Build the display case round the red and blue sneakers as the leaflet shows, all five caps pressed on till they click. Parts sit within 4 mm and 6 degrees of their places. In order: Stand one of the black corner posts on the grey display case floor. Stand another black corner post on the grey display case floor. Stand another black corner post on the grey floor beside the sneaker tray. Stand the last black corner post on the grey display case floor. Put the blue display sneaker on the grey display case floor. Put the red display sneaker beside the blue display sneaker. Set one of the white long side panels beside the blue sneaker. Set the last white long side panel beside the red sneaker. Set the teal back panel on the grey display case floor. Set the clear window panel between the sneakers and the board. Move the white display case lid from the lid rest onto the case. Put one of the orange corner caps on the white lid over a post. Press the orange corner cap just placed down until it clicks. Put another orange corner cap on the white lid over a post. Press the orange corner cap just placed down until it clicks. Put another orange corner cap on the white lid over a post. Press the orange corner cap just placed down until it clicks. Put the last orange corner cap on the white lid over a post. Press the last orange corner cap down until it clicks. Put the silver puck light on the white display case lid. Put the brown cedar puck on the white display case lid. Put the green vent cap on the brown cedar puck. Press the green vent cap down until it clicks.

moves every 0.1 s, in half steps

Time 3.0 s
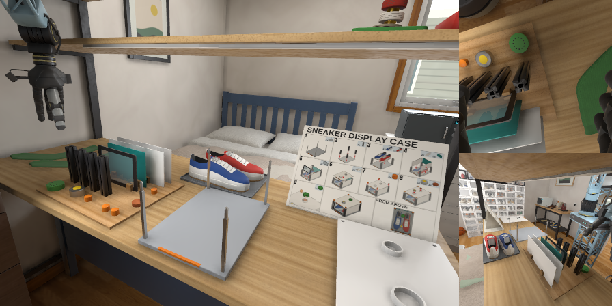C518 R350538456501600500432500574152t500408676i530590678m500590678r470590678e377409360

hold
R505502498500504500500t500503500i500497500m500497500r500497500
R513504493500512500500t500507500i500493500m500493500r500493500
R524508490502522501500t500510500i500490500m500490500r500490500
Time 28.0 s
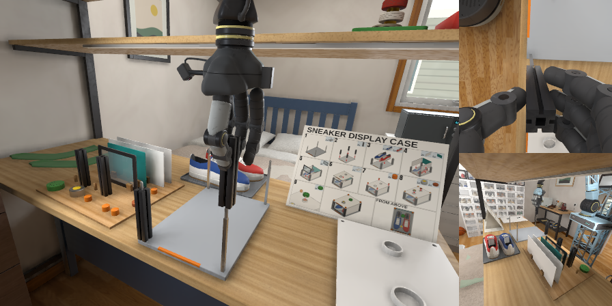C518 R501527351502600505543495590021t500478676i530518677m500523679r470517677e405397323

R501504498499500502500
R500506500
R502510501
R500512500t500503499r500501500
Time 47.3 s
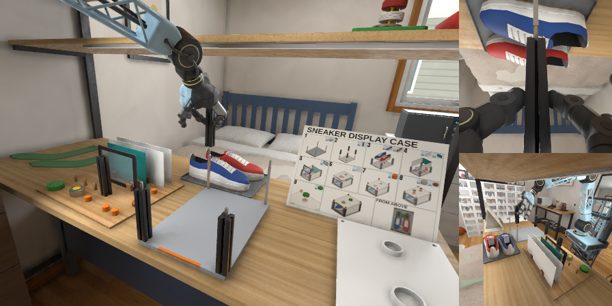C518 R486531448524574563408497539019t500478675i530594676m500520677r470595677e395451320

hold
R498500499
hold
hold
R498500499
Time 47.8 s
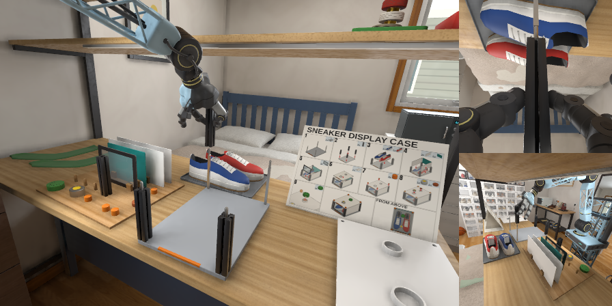C518 R486531448524574563408497539019t500478675i530594676m500520677r470595677e395451320

R498502499
R498504499
R498504499
R500504500
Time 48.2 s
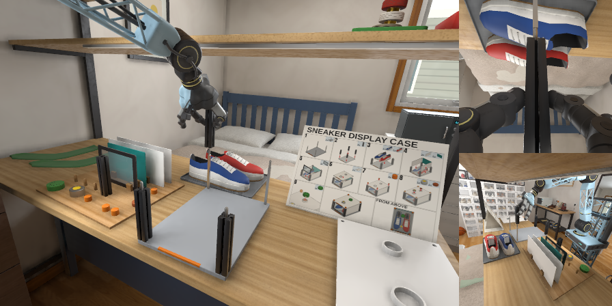C518 R486532448524574563408497539019t500478675i530594676m500520677r470595677e395451320

R500506500
R500510500
R498516499
R500524500
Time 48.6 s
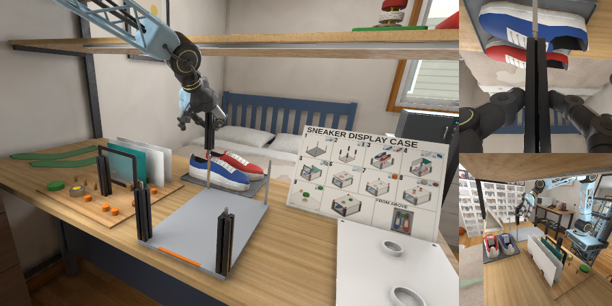C518 R486534448524574563408497539019t500478675i530594676m500520677r470595677e395451320

R500532500
R500532500
R498524499
R500518500
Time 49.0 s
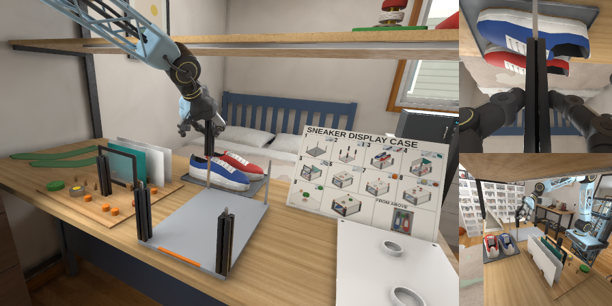C518 R486539448524574563408497539019t500478675i530594676m500520677r470595677e397451321

R500518500
hold
hold
hold
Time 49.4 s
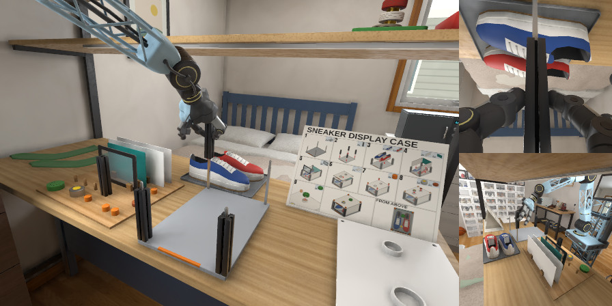C518 R485542448524574563408497539019t500478675i530594676m500520677r470595677e397452322

hold
hold
R500522500
R500548500
R500576500e518508520
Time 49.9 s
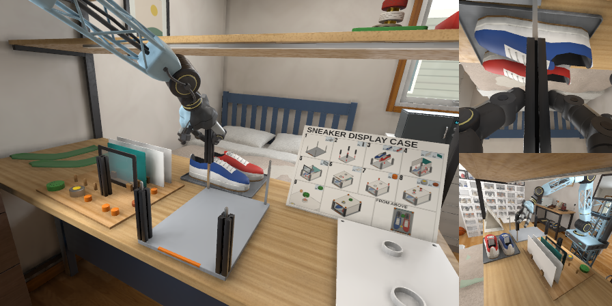C518 R486546448524574563408497539019t500478675i530594676m500520677r470595677e399452323

R500586500e526510523
R500592500e533514523
R501590498e539516518
R498572499e535514513
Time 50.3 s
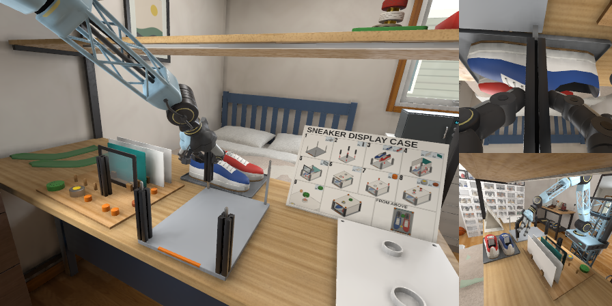C518 R486566448524574563408497539019t500478675i530594676m500520677r470595677e405455327

R500550500e529510508
R498534499e521508505
R498522499e516506502
R500512500e509502501
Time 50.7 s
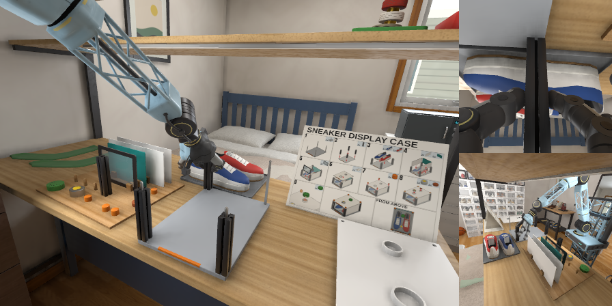C518 R485573448524574563408497539019t500478675i530594676m500520677r470595677e410457329

Re504500501
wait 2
Rt500516494m500475490
Rt500506498m500491497
Rt500499500m500500501
Rm500501500
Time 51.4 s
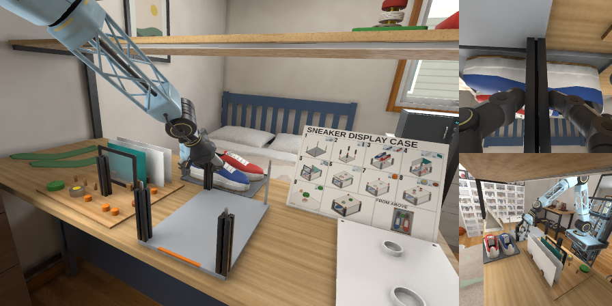C518 R485573448524574563408497539022t500476675i530594676m500522678r470595677e411457329

Rt500499500
Rm500500499
Rt500497500i500502499m500502500r500502499
Rt500492500i500511495m500507500r500511494
Rt500489500i500516491m500510500r500517491
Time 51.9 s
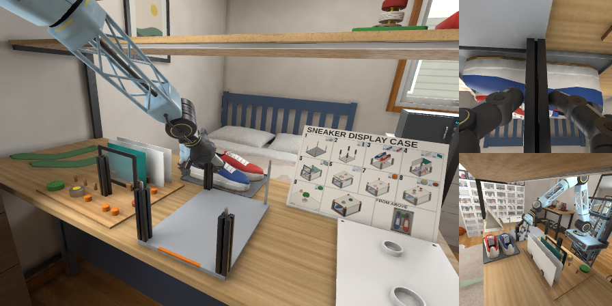C518 R485573448524574563408497539031t500472675i530600673m500526677r470600674e411457329

Rt500492501i500521488m500507501r500517490
Rt500496501i500519487r500516489
Ri500514490r500512491
R500496497r500511491
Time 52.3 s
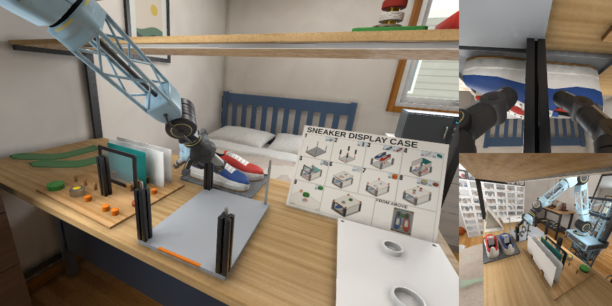C518 R485573448524574563408497539042t500466676i530620661m500532678r470618663e411457329

R495480487i500504497
R491460474
R485442465i500501499
R483434461500502500500r500501499
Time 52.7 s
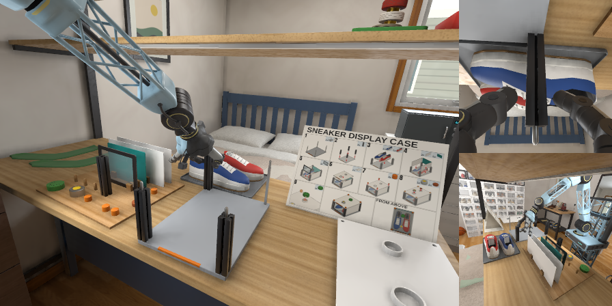C518 R483565443524573563408497539042t500466676i530623658m500532678r470624657e405454324

R478424455501504498500
R472418456501508498500i500502498
R464432472503512500500
R457452494502514501500
